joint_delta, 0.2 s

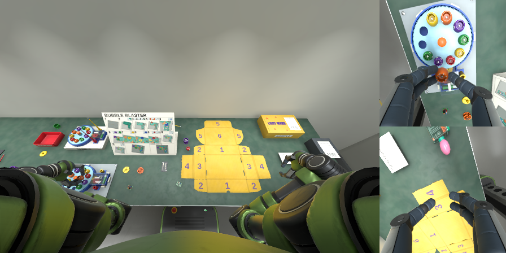R joints 57 -5 138 23 -98 153, 301 -480 913, 0 0 -100, -94 34 0, 26, tips 0 -23 146, 12 21 147, -12 21 147. L joints 71 8 112 42 -110 112, 277 589 857, -1 2 -100, 96 -26 -1, 18, tips 0 18 145, 12 -17 147, -12 -17 147. Torso joints 569. Base. Head 0 54. Camera 105 1 1565, 58 0 -81, 0 -100 0

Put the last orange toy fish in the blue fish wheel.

R500500500500500500499t500500500i500500500m500500500 L537512471453579592485t500495498i500505499m500504499 B500500500
